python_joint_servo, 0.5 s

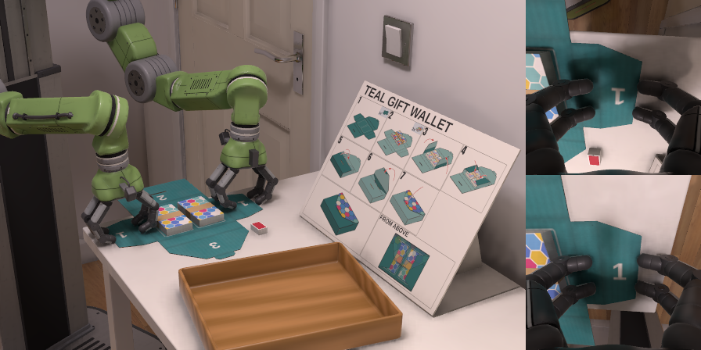R joints -13 -39 69 69 143 119 -95, 397 -110 1, 3 7 -100, -37 -92 -8, 48, tips 18 -30 131, 18 34 131, -18 34 131, -18 -29 130. L joints -7 -1 34 72 135 134 27, 493 129 1, -3 -7 -100, 37 93 -8, 47, tips 18 33 132, 18 -30 131, -18 -30 131, -18 32 131. Torso joints 712. Base. Camera 1469 -1050 747, -56 72 -41, 79 61 -1
right.servo_j([-0.224, -0.680, 1.207, 1.200, 2.503, 2.071, -1.656])
right.gripper.move(0.048)
right.move_thumb(0.018, -0.030, 0.131)
right.move_index(0.018, 0.034, 0.131)
right.move_middle(-0.018, 0.034, 0.131)
right.move_ring(-0.018, -0.029, 0.130)
left.servo_j([-0.118, -0.021, 0.597, 1.252, 2.353, 2.339, 0.467])
left.gripper.move(0.047)
left.move_thumb(0.018, 0.033, 0.132)
left.move_index(0.018, -0.030, 0.131)
left.move_middle(-0.018, -0.030, 0.131)
left.move_ring(-0.018, 0.032, 0.131)
torso.move(0.712)
base.move(0.000, 0.000, 0.000)

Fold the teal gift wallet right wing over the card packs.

right.servo_j([-0.236, -0.693, 1.253, 1.210, 2.478, 2.133, -1.672])
right.gripper.move(0.035)
right.move_thumb(0.018, -0.029, 0.131)
right.move_index(0.018, 0.027, 0.131)
right.move_middle(-0.018, 0.027, 0.131)
right.move_ring(-0.018, -0.030, 0.130)
left.servo_j([-0.131, -0.047, 0.663, 1.260, 2.297, 2.432, 0.418])
left.gripper.move(0.023)
left.move_thumb(0.018, 0.022, 0.128)
left.move_index(0.018, -0.017, 0.126)
left.move_middle(-0.018, -0.016, 0.126)
left.move_ring(-0.018, 0.017, 0.125)
